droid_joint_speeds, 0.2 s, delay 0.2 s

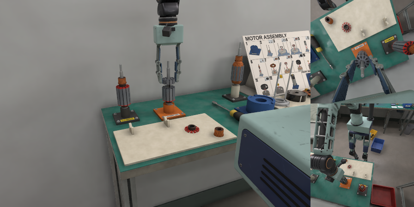R joints -7 53 2 70 -2 57 13, 646 87 147, 0 0 -100, 8 100 0, 49. Torso joints 428. Base. Camera -102 312 362, 90 -21 -38, -24 -97 -4

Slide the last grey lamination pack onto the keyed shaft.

[0.00, 0.04, 0.00, 0.01, 0.00, -0.05, 0.00, 0.72, 0.000, 0.000, 0.000, 0.00]
